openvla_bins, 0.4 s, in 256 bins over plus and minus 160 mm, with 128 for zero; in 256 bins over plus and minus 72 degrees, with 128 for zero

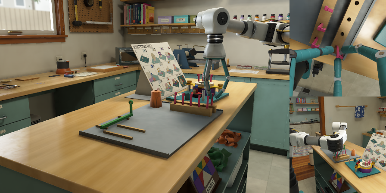R 266 -4 1045, 1 97 22, 62 -18 76, 18, tips 0 -16 199, 13 8 199, -13 8 200. Camera 311, -1 -97 -23

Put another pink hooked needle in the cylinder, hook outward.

128 128 128 128 128 128 11 128 132 128 125 126 128 133 125 128
